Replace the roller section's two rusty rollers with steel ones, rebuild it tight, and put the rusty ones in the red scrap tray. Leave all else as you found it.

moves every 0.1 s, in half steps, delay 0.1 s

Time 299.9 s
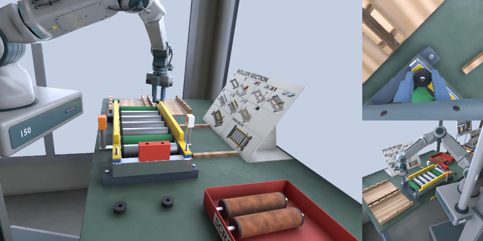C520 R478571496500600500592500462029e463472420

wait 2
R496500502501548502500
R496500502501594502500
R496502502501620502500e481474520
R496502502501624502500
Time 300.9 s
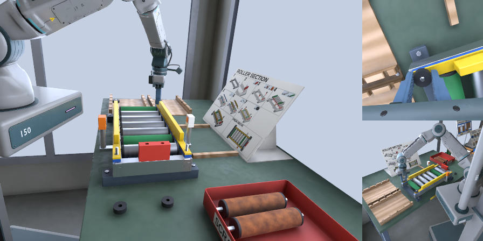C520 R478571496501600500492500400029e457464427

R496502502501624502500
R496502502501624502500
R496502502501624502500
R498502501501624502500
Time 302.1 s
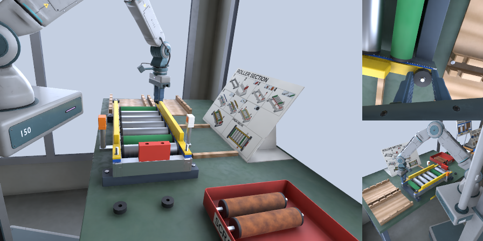C520 R478571496501600500452501588029e439454445

R496502500501624502500
R496502500501624502500
R496502500503624501500
R496502500503620501500
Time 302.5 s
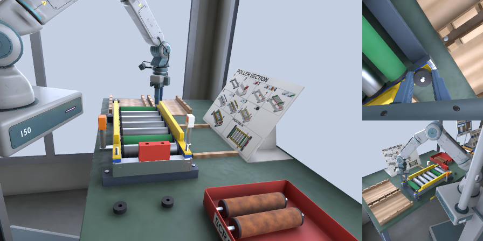C520 R478571496500600499535501594029e433453451

R496502502503596501500
R496502502503570501500
R498502501502556499500
R498502501500552500500
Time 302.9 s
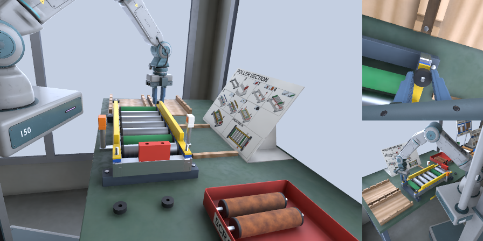C520 R478571496500600500583500556029e428453456

R498502501500550500500
R498502501502550499500
R498502501500550500500
R498502501500552500500
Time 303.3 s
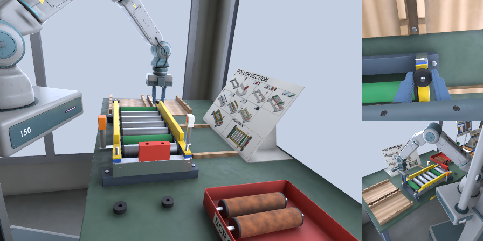C520 R478571496500600500597500524029e425454459

R498502501500552500500
R498502501500550500500
R498502501500550500500
R498502501500552500500
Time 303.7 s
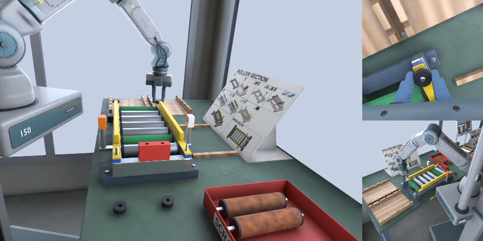C520 R478571496500600500599500490029e423455462

R498502501500552500500
R498502501500550500500
R498502501500552500500
R498502501502550499500
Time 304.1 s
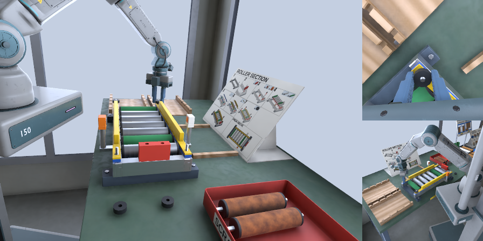C520 R478571496500600500590500457029e420456464

R500502500500540500500
R500502500500526500500
R500502500500520500500
R500502500500518500500
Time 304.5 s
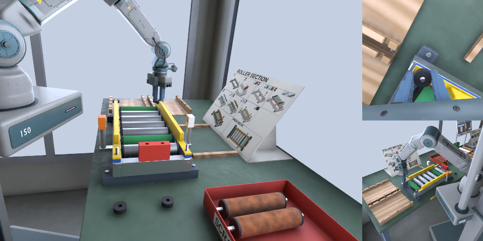C520 R478572496500600500577500436027e418457466

R500502500500518500500
R500502500500520500500
R500502500500532500500
R499502498500540500500e481512520
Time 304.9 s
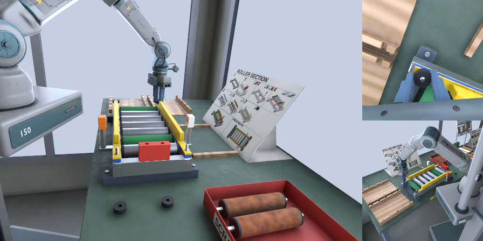C520 R478572496500600500569500427027e417457467

R499502498500532500500
hold
hold
R500500500500500500500
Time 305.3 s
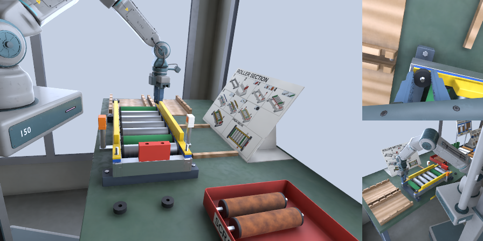C520 R478572496500600500556500417027e415459470

hold
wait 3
R500500500500500500514
R500500500500500500512
hold
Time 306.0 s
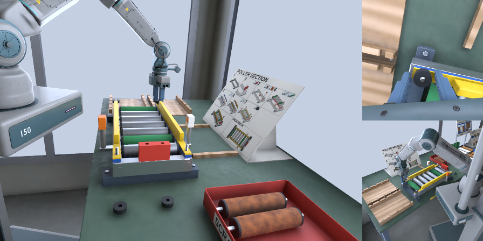C520 R478572497500600500556500417040e415459470

hold
R501496497
R501480497
R501458497500498500500
R500430491500492500500
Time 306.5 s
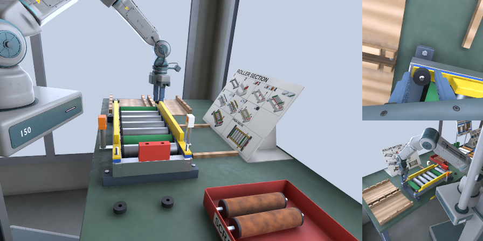C520 R478569496500600500556500417039e414458469

R503414474500480500507
R510410442500456500500
R515422411500432500500
R517448392500412500500
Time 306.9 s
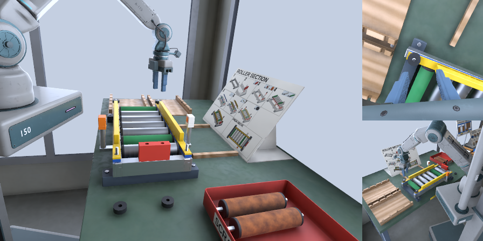C520 R479553489500600500573500431046e412448462

R517470386498402501500
R518488383498398501500
R519494382498396501500
R519498381500394500500
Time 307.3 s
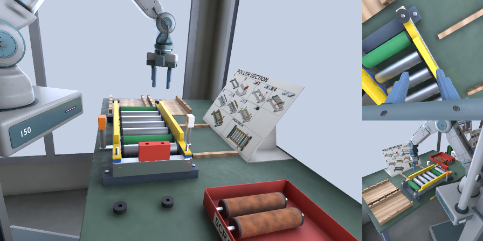C520 R483547465500600500600500492046e416437444

R517500381500394500500
R517500381500396500500
R518502383498396501500
R519502382498394501500
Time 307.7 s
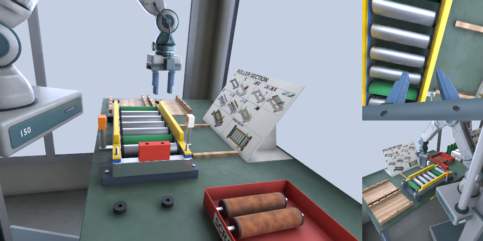C520 R486547445500600501584500554046e421432428

R519506382500394500500
R519506381500396500500
R517510381499396498500
R518512383499394498500
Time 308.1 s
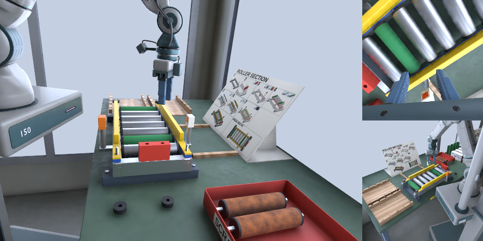C520 R490548418500600501518499598046e425430414

R518516383497394499500
R518520383498394501500
R517524386500396500500e527518432
R517530386500396500500
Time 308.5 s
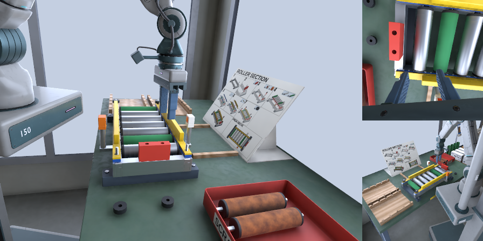C520 R493552394500600500447500585046e430432399

R518536388499394498500
R517546392499394498500
R516556397499396498500
R514576405499404498500
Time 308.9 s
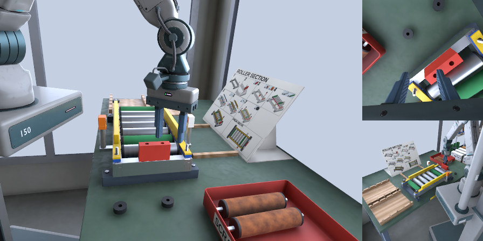C520 R496560372500600501404500527046e435437383

R512592414499416498500
R508598438499440498500
R504592467499466498500
R501570488499486498500
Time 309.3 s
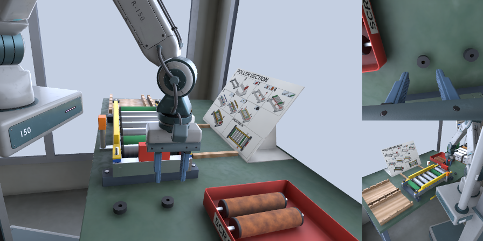C520 R499578357500600501403500476046e443450366

R501546497
R502520499
hold
hold
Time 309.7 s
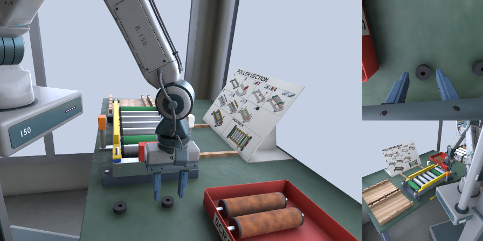C520 R499586356500600501404500473046e447457363

hold
R497514504
R495528504498500501500
R497532504
R500524500
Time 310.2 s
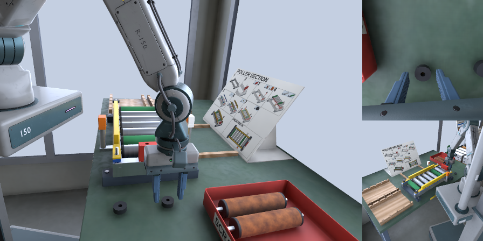C520 R498588356500600500404501473046e449458363

R500512500
hold
hold
R500500500500500500476
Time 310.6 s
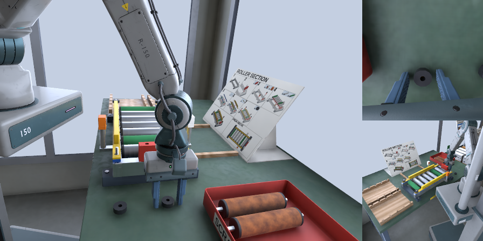C520 R498592356500600500404500473046e450460363

hold
hold
hold
hold
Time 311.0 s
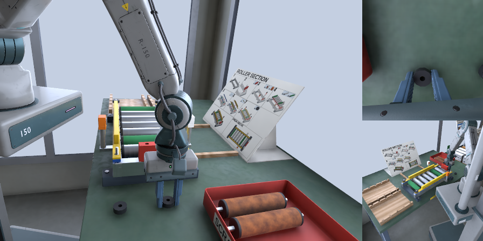C520 R498592356500600500404500473029e450460363

R500500500500500500492
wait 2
R500478500500498500500
R500452500500492500500
R501418506500468500500
R502398513500442500500
R508386527500420500500
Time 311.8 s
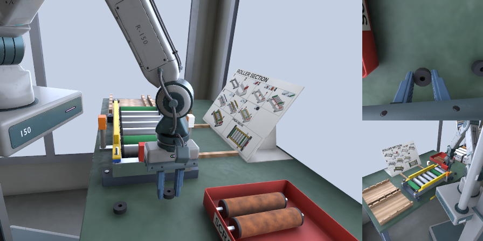C520 R498584357500600500407500464029e446455363

R512388545501410502500e450448506
R521406572501404502500e468464517
R528432591500404500500
R529468603500408500500
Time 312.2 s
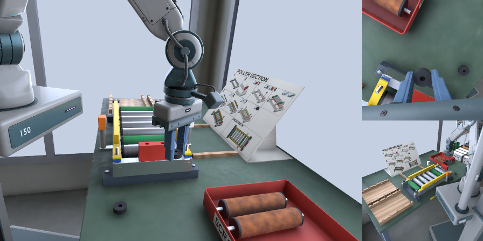C520 R501562365500600500443500418029e436444365

R529496603500418500500
R524524584502440499500
R518538556502464499500
R508538525502484499500
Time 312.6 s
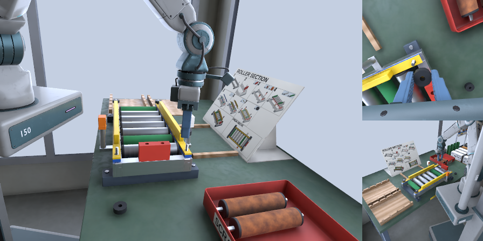C520 R507559385500600499497499400029e440446368

R502530508500494500500
R498516501
hold
hold
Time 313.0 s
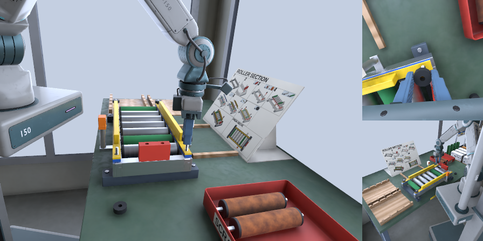C520 R508565388500600500504500400029e444450368

hold
R501502497
R503504496
R503508496
R502510499
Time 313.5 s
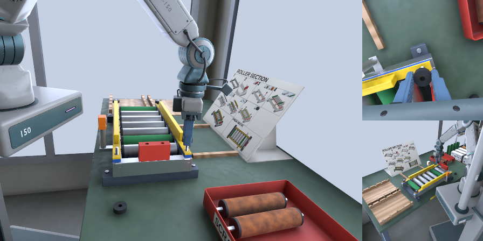C520 R508566388500600500504500400029e444450368

R500512500
R500512500
R500514500
R500512500
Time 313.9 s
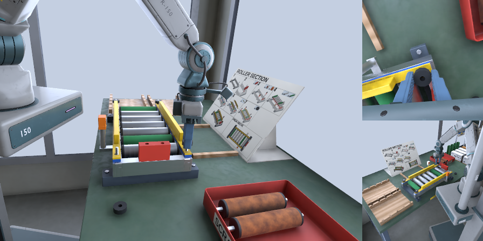C520 R508568388500600500504500400029e445452368

R500512500
R500512500
R499508498
hold
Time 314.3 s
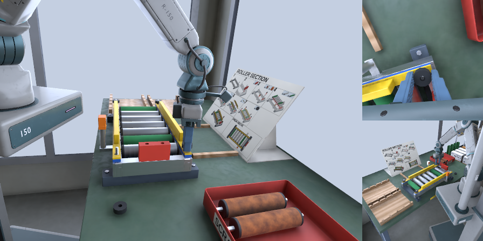C520 R508570388500600500504500400029e446453368

hold
R499508498500548500500
R499508498500596500500
R499508498501622502500
R498508496501624502500
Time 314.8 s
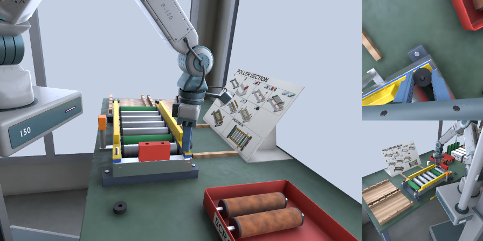C520 R508570388500600500484500401029e447451371

R498508496501626502500
R498508496501626502500
R497508495501626502500
R497508495499626503500
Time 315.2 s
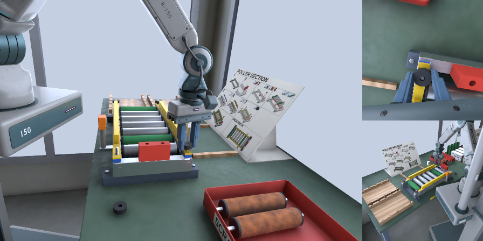C520 R508570388500600500410500457029e447449380

R497508495499626503500
R497508495499626503500e508498554
R495508494499626503500e508500554
R495508494501626502500e509502551
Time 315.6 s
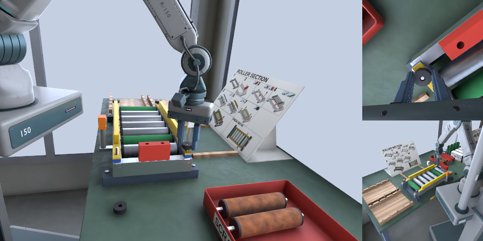C520 R508570389501600500405500531029e448448390

R495508494501626502500e507506548
R495508494499626503500e509508547
R495508494499626503500e508510545
R493508494501626502500e509510547
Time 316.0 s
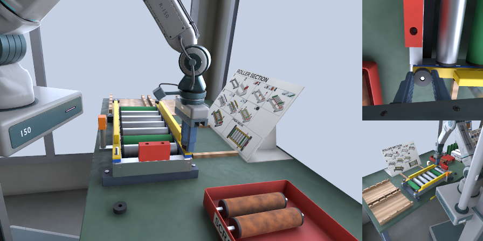C520 R509570389501600500462500593029e449448400

R493508494501626502500
R493508494501626502500
R493508494501626502500
R493508494501626502500
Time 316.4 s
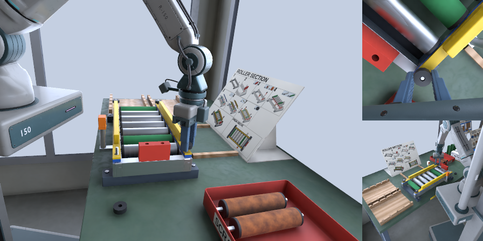C520 R509570388501600500555500583029e450449409

R494508496501626502500
R494508496501626502500
R496508495500626500500
R496508495500626500500
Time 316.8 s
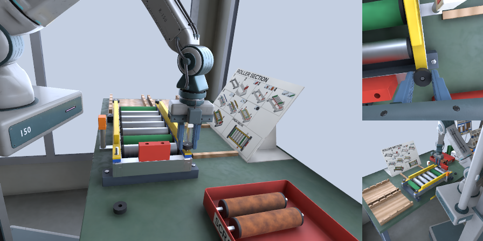C520 R509570388500600500599500511029e451453418

R496508495500626500500
R496508495500626500500
R497508495500626500500
R497508495500626500500e507538548
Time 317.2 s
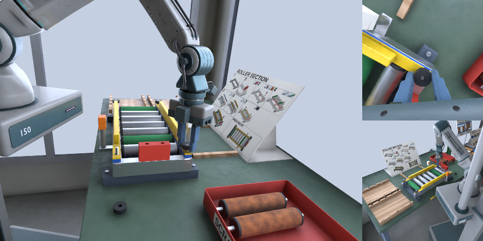C520 R508570388500600500573500432029e452457427

R497508495500626500500
R497508495498624501500
R497508493498612501500
R497508493498592501514
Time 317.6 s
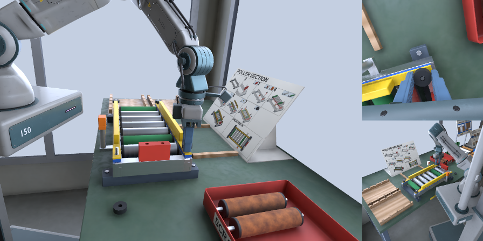C520 R508570389500600500496501400029e453463436

R498506492498556501510
R499502498500524500500
R500498500
hold
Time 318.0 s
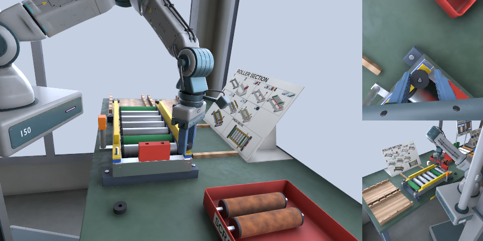C520 R508571388500600500454500411039e453467439

hold
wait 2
R502498504
R503496505500492500500
R502496504500452500500
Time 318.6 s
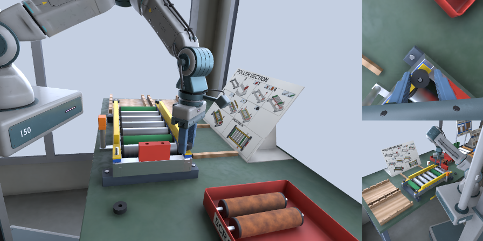C520 R508571388500600500454500411039e453467439

R500498500500408500500e498478477
R500500500501382502500
R500500500501376502500
R500500500500376500500
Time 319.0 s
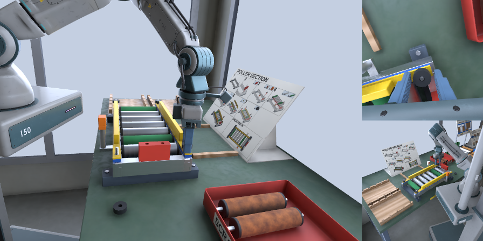C520 R508571389500600500515500401039e453463435

R502500499500376500500
R500500500500376500500
R500500500500376500500
R500498500500378500500e496478460
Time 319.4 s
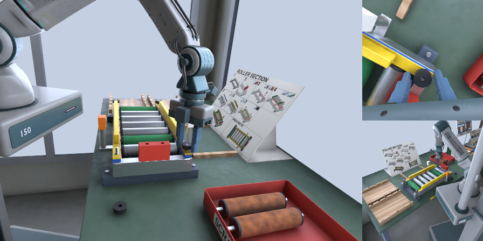C520 R508571389500600500579500439039e452457426

R500498500500378500500
R501500502501376502500
R500500500500376500500
R500500500500376500500
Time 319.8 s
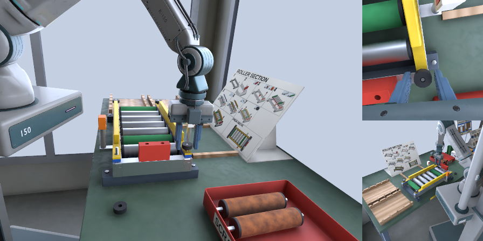C520 R508571389500600500595500531039e451452417

R500500500500378500500
R500500500498378501500
R500500500500376500500
R499498503500376500500
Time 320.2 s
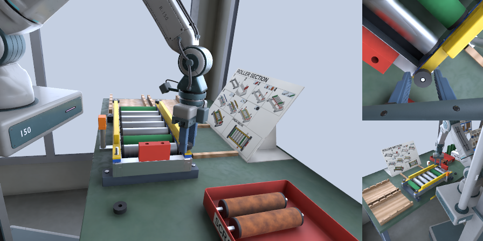C520 R508571388500600500538500592039e450449408

R500500500500376500500e497494461
R500500500500378500500
R500500500500378500500
R500500500500378500500
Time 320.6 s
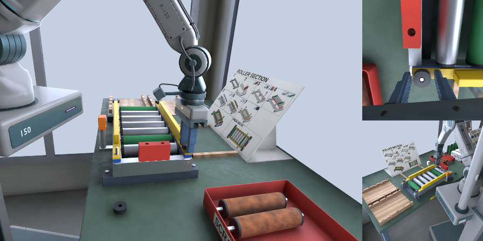C520 R508571389500600500454500589039e450448399

R500500500500376500500
R501500502500376500500
R500498500499376498500
R500500500499378498500
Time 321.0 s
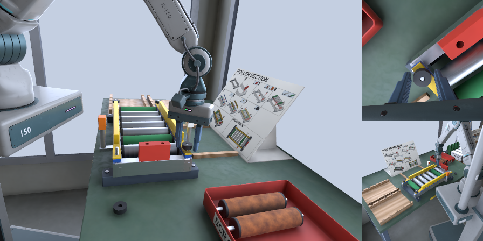C520 R508571389500600500403500522039e449448390

R498500501500378500500
R500500500500376500500
R500500500500376500500
R500500500500378500500e496510460
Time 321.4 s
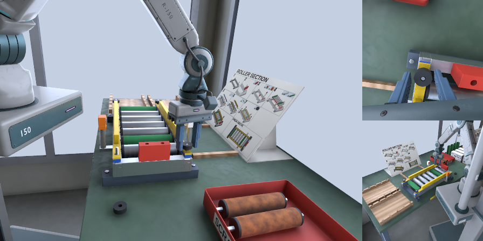C520 R508571388500600500420500440039e448449380

R500500500500380500500
R500500500500392500500
R500500500501410497483
R500500500502444499500
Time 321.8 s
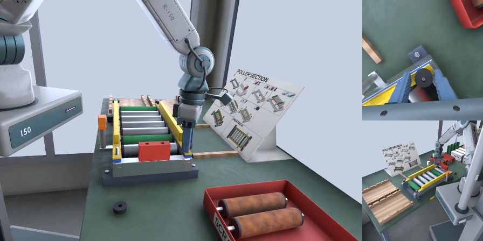C520 R508571388500600500487500401034e447452372

R500500504502476499500
hold
hold
R499500503500550500500
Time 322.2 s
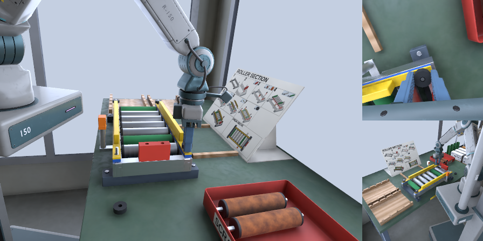C520 R508571388500600500504500400027e447453369

R499500503500598500500
R499500503501624502500
R499500503501624502500
R499502503500626500500
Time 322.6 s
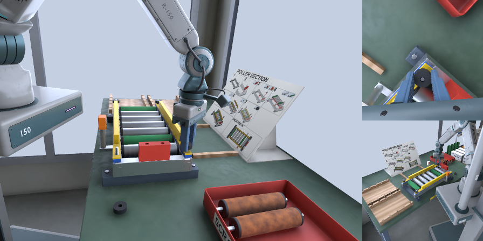C520 R508571388500600500444500417027e447451374

R499502503500626500500
R499502503501626502500
R499502503501626502500
R499502503500626500500e505496553
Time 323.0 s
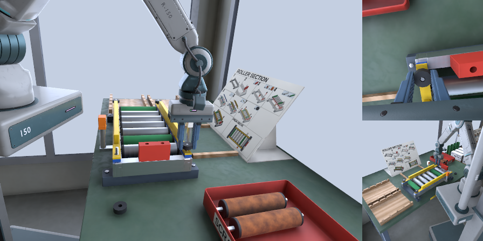C520 R508571388500600500401500489027e448449383

R499502503502624499500
R499502503502624499500
R500502500501626502500
R500502500501626502500
